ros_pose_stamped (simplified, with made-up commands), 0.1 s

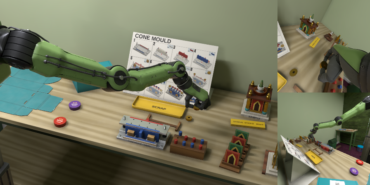R 512 -666 123, 1 0 -100, 15 -99 0, 14, tips 18 25 107, 19 62 108, 6 45 63, -10 42 56. Base. Camera -879 -886 1180, 77 27 -57, 33 -94 1
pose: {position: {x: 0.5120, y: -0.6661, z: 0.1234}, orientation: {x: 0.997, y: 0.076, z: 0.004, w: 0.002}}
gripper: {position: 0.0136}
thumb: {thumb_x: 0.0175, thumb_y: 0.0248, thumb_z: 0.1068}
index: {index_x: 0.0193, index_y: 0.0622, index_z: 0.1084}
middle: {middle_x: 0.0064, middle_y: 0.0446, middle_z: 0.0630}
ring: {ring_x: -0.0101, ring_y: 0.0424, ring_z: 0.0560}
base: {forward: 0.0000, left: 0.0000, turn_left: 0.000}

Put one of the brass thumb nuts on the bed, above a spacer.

pose: {position: {x: 0.5121, y: -0.6662, z: 0.1247}, orientation: {x: 0.997, y: 0.076, z: 0.004, w: 0.002}}
gripper: {position: 0.0000}
thumb: {thumb_x: 0.0171, thumb_y: 0.0288, thumb_z: 0.1042}
index: {index_x: 0.0204, index_y: 0.0515, index_z: 0.1029}
middle: {middle_x: 0.0065, middle_y: 0.0447, middle_z: 0.0630}
ring: {ring_x: -0.0100, ring_y: 0.0425, ring_z: 0.0559}
